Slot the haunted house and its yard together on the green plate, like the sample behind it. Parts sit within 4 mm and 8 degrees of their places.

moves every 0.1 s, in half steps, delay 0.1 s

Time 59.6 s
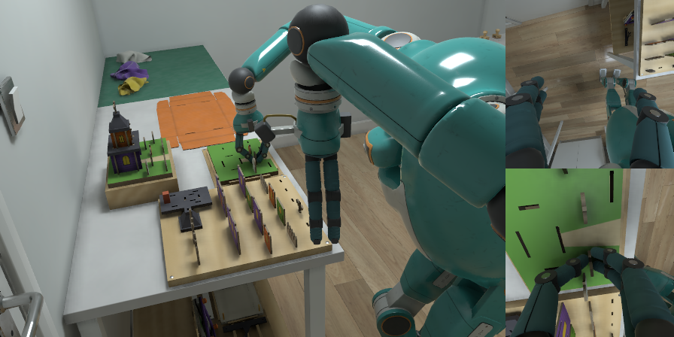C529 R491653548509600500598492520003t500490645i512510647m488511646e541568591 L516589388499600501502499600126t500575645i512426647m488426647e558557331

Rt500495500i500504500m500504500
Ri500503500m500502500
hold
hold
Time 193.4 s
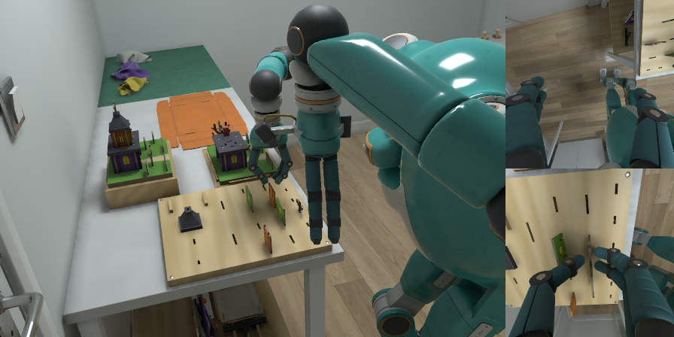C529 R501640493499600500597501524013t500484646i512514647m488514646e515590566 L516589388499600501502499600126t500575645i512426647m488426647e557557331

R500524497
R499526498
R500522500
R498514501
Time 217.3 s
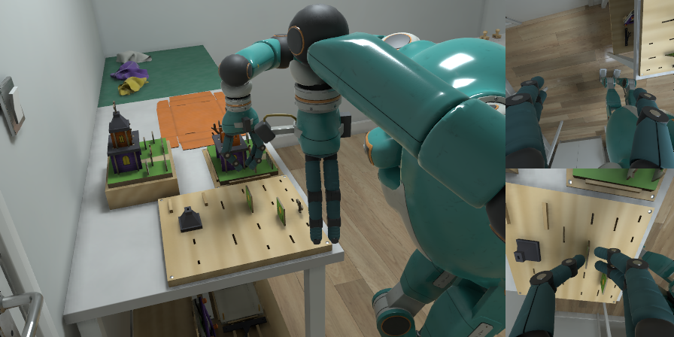C529 R486632494500600500593500538013t500485646i512515647m488515647e513582563 L516589388499600501502499600126t500575645i512426647m488426647e557557331

R507532477500520500500
R504528486500514500500
R501520494
R499510498
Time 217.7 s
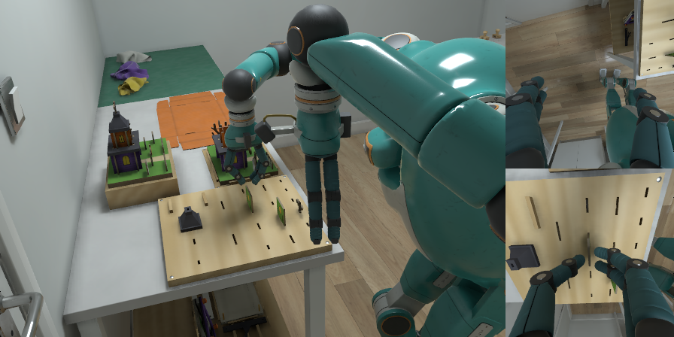C529 R487639490500600501597500525013t500485646i512515647m488515647e512585561 L516589388499600501502499600126t500575645i512426647m488426647e557557331

hold
hold
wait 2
R500508500
R499516498500500503500
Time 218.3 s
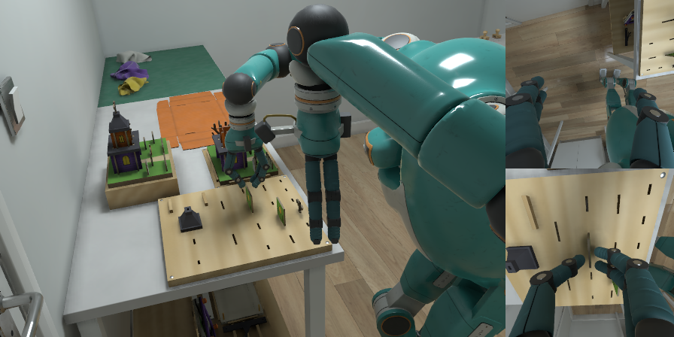C529 R487640490500600501597500525013t500485646i512515647m488515647e512586561 L516589388499600501502499600126t500575645i512426647m488426647e557557331

R499524498
R500526500
R500522500
R500512500
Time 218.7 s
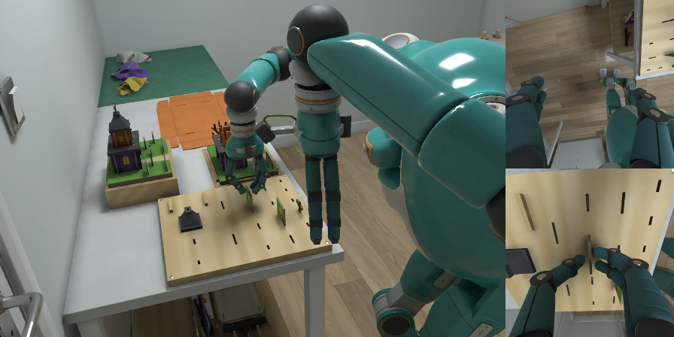C529 R487645490499600500597501525013t500485646i512515647m488515647e512589561 L516589388499600501502499600126t500575645i512426647m488426647e557557331

R500506500
hold
hold
Rt500505500i500495500m500496500
Rm500495500
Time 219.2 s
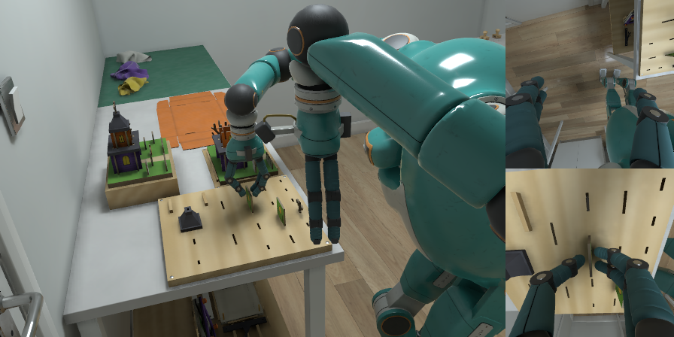C529 R487646490499600500597501525013t500485646i512515647m488515647e512589561 L516589388499600501502499600126t500575645i512426647m488426647e557557331

Rt500505500i500495500m500495500
Rt500505500i500494500m500495500
Rt500505500i500494500m500495500
Rt500501500i500497500m500495500
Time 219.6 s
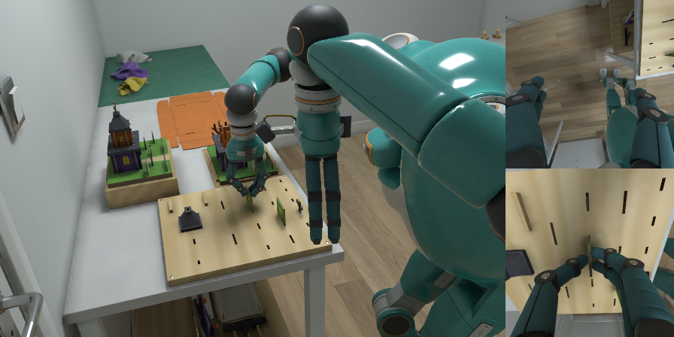C529 R487646490499600500597501525003t500490646i512509647m488510647e512589561 L516589388499600501502499600126t500575645i512426647m488426647e557557331

Rt500503498i500497498m500498499
Rt500507496i500495497m500496497
Rt500511495i500494497m500495497
Rt500510496m500494497
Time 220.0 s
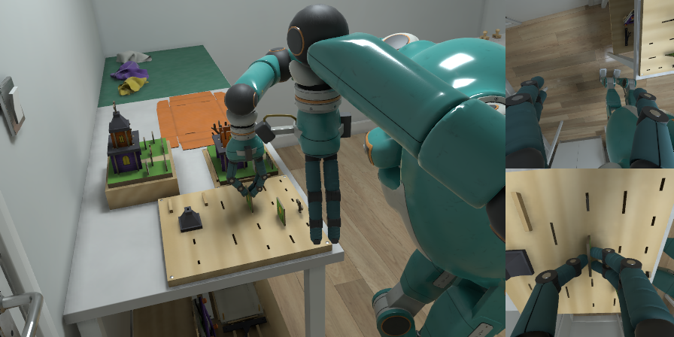C529 R487646490499600500597501525001t500490646i512508647m488508647e512589561 L516589388499600501502499600126t500575645i512426647m488426647e557557331

Rt500509496
Ri500493497
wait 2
R500490500
R500480500
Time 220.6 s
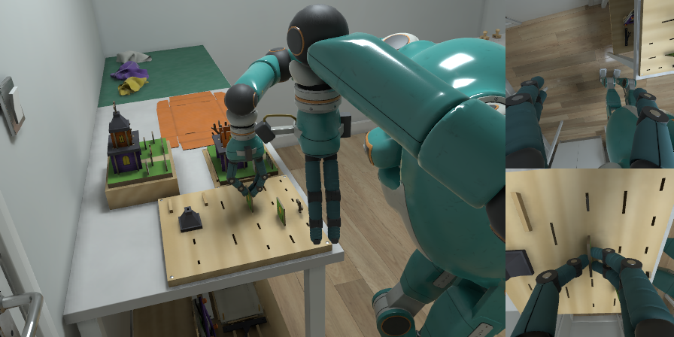C529 R487646490499600500597501525000t500491645i512508647m488508646e512589561 L516589388499600501502499600126t500575645i512426647m488426647e557557331

R500466503
R499452511
R489440532
R484434554500500497500
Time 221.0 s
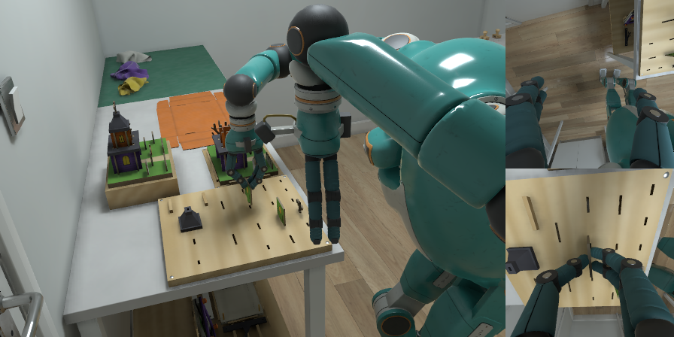C529 R487639491499600500597501525000t500492645i512508647m488508646e512585562 L516589388499600501502499600126t500575645i512426647m488426647e557557331

R480434570
R476438581500500497500
R473442588500502497500
R473446591500500497500
